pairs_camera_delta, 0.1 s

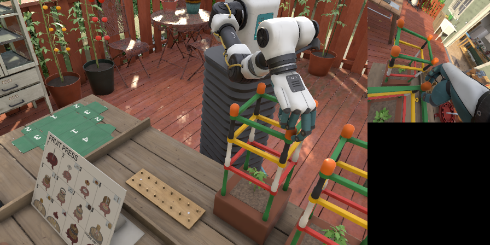R 257 17 652, 0 81 59, 35 55 -75, 32, tips 15 23 124, 23 71 125, 6 71 125, -10 40 63, -22 40 56. Base. Camera 869, 0 -81 -59

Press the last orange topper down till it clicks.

position x=+0 y=-5 z=-4 grip=-1 thumb thumb_x=+0 thumb_y=-1 thumb_z=+0 index index_x=+0 index_y=+1 index_z=+0 middle middle_x=+0 middle_y=+1 middle_z=+0 ring ring_x=+0 ring_y=+0 ring_z=+2 little little_x=+1 little_y=+0 little_z=+1 | base forward=+0 left=+0 turn_left=+0.0
